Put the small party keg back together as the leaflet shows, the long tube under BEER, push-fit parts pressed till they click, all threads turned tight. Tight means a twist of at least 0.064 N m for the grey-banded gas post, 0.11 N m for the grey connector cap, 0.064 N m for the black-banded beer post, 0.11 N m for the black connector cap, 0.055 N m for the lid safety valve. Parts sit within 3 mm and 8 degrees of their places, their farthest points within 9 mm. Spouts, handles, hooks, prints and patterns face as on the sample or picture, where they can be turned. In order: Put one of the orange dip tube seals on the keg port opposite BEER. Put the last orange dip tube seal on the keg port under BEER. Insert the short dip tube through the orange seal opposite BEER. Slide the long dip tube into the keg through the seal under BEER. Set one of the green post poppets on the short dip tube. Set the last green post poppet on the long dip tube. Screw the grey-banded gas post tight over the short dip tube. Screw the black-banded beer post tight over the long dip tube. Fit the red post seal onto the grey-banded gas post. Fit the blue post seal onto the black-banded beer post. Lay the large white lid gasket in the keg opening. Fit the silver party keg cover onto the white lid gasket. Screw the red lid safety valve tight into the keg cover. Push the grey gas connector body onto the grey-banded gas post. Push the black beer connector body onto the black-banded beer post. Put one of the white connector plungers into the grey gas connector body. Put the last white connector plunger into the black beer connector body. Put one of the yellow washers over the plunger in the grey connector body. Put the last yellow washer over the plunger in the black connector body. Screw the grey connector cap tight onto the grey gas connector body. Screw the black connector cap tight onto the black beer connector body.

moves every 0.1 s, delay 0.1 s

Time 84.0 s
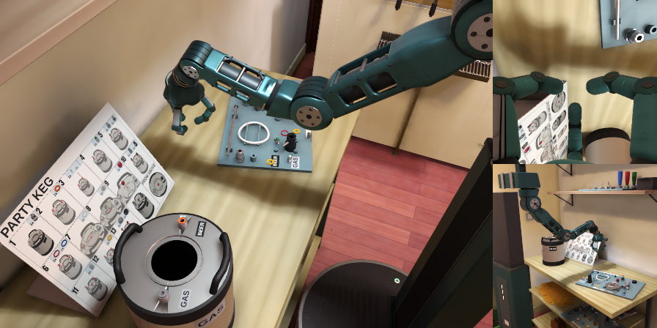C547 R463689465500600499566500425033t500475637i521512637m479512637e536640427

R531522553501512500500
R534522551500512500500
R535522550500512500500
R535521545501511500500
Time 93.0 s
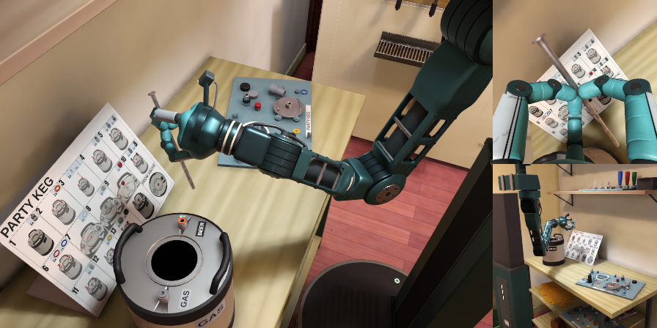C547 R460635397419536547550584522002t500493635i512507635m494503636e568664394

R512470447510484516500
R514476449509485515500
R514482454508486514500
R510496467506489511500
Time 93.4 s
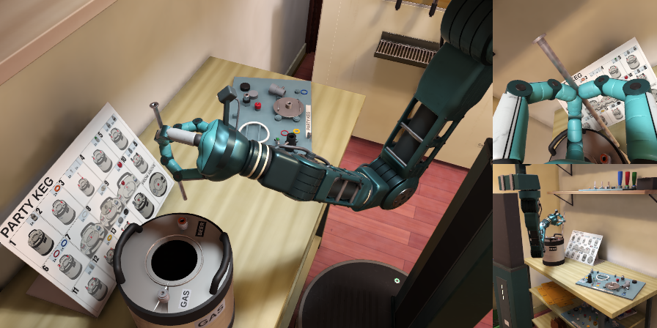C547 R465623375406511532524588541002t500493635i512507635m494503636e574665393

R506508480504493507500
R503509492
R501504498500499501500
hold
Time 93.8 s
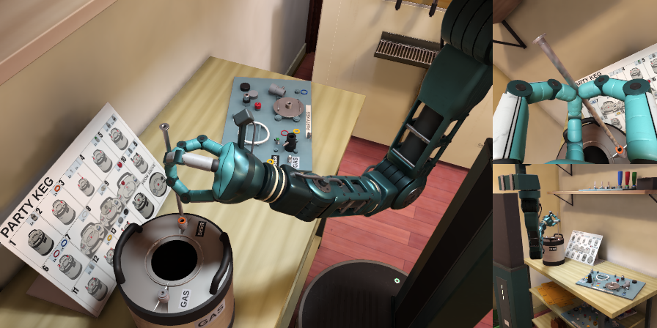C547 R467624367403502524513587547002t500493635i512507635m494503636e577666394

hold
R500504500t500515487i479488481m521488478
R501508499501500501500t500517486i477487479m523487476
R501509499t500517485i477487478m523487475
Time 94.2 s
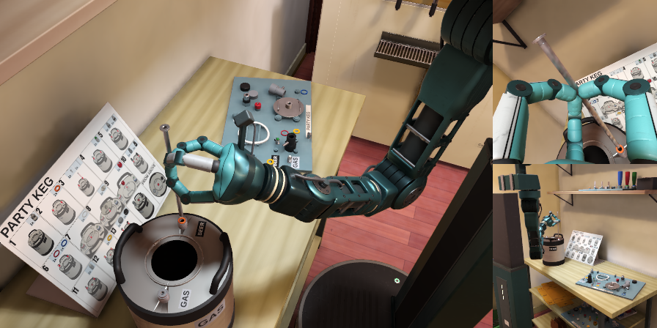C547 R467625367403501523513587547001t500493635i512507635m494503636e577666395

R500507500
R500506501
R500505501
R500505500
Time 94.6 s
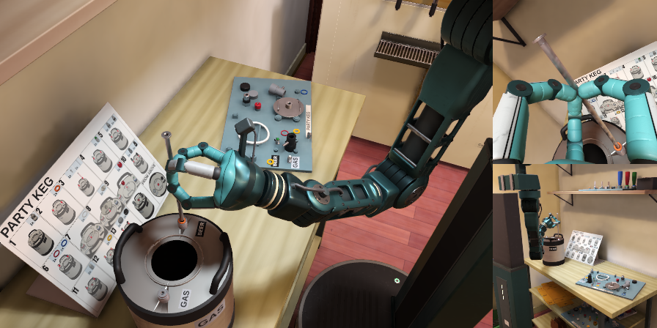C547 R468628367403501523512587547001t500494635i512507635m494503636e578666395

R500505500
R500506500
R500505500
hold
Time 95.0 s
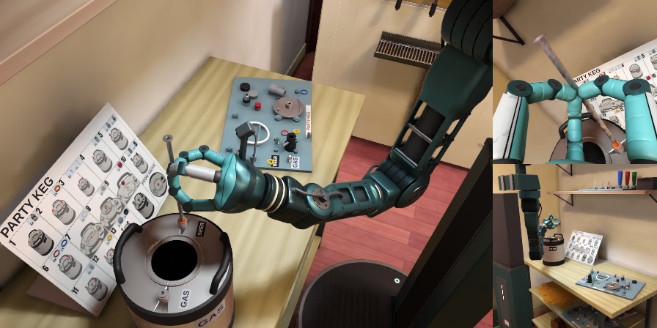C547 R468630367403501523512587547001t500494635i512507635m495503636e579666396

hold
hold
R500507500
R500513500
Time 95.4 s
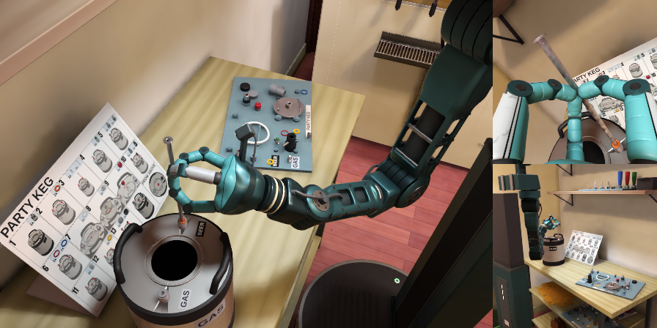C547 R468631367403501523512587547001t500494635i512507635m495503636e579666396

R500518500
R500519500
R499521500
R499520500
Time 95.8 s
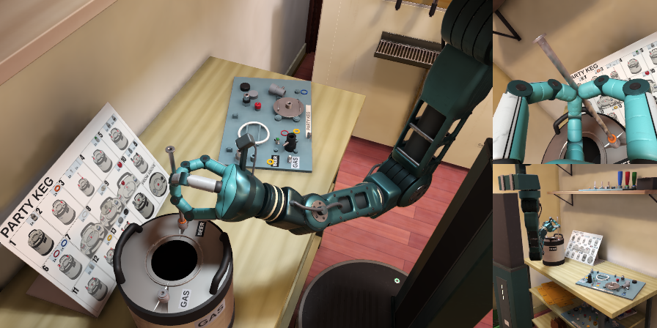C547 R468638367403500523512587547001t500494635i512507635m495503636e581667397

R499519500
R500517500
R500511500
hold
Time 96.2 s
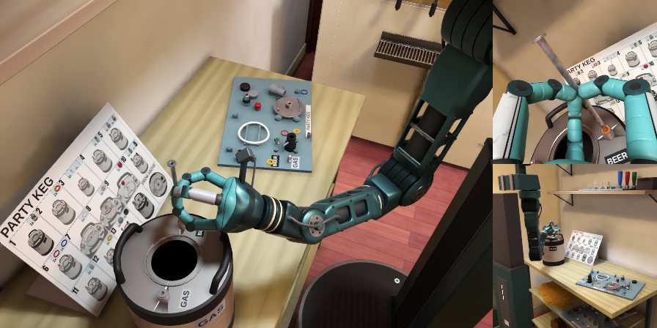C547 R468645367403501523512587547001t500494635i512507635m495503636e581667397

hold
hold
Rt500514487i479488481m521488478
Rt500503495i489493491m509495490
Rt500490500i501501499m493504499
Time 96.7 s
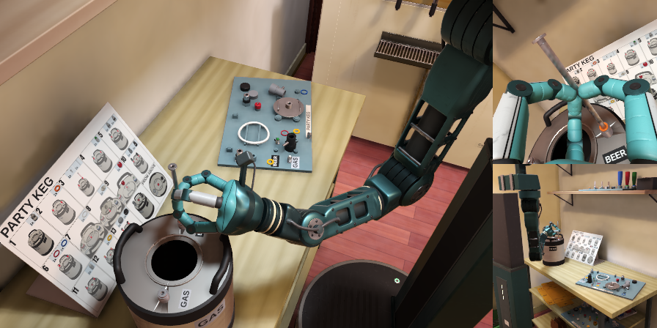C547 R468646367403501523512587547002t500493635i512507635m495503635e581667397

Rt500485502i506504501m487507501
Ri507504502m486508502
hold
Ri502501501m496502501
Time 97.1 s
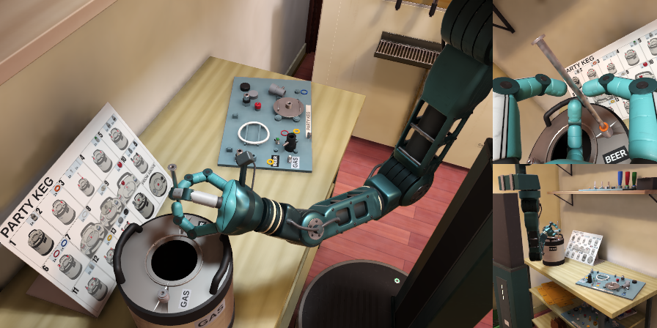C547 R468645367403501523512587547026t500479637i519511636m481511636e581667397

Rm500500501
Rm501499500
hold
R503499500
R508498498
R513497497
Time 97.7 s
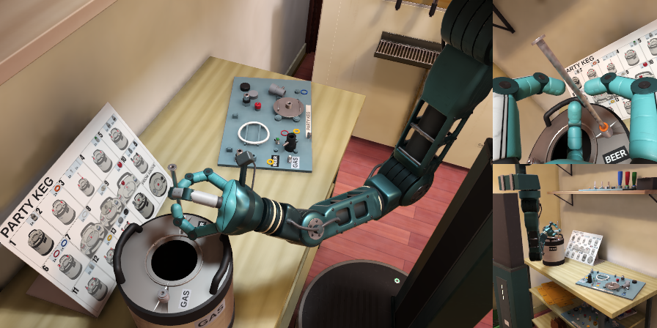C547 R468645367403501523512587548027t500478637i519511637m481511637e582667398

R515497497
R512497497
hold
hold
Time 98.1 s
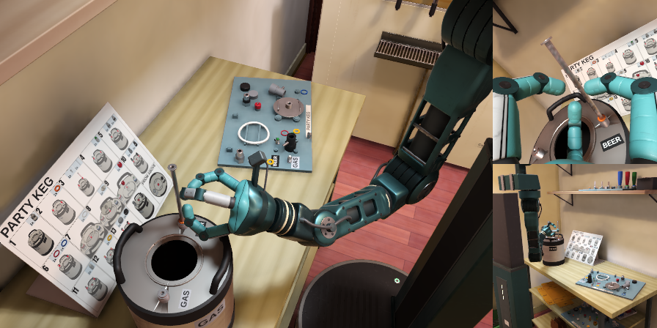C547 R473644366403501523512587547027t500478637i519511637m481511637e585667399

hold
R499487500498500498500t500505500i495497500m505497500
R499474501497501496500
R500468501494501494500t500505500i495497500
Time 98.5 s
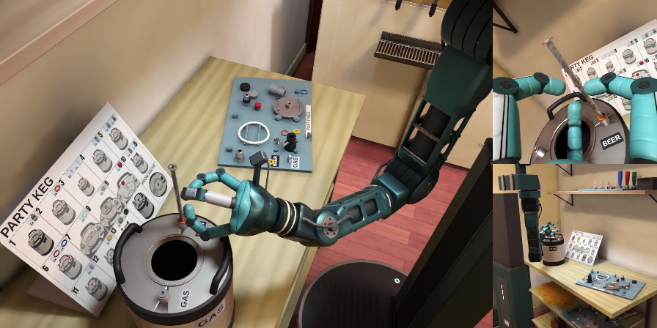C547 R473641366403503524514588546022t500481637i517510637m484509637e584667398

R500470500492501491500t500504500i495497500m505497500
R499471500491501490500t500504500i495497500m505497500
R497474500489502486500t500504500i495497500m505497500
R497478500485502482500t500505500i495497500m505497500
